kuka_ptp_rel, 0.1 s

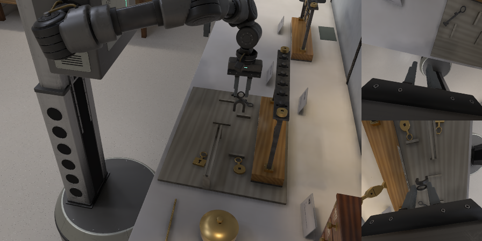R joints 104 -17 -125 66 -66 27 79, 553 26 916, 0 -12 -99, -100 -5 1, 27. L joints 125 50 -127 139 -68 8 -8, 375 330 982, 0 0 -100, -1 -100 0, 24. Torso joints 727. Base. Camera 578 -1038 1647, -17 75 -64, 97 23 1

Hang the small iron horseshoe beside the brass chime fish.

R: PTP_REL {A1 0.81, A2 0.84, A3 0.27, A4 1.85, A5 -0.52, A6 -2.81, A7 -9.59}
R: GRIP(24.7)
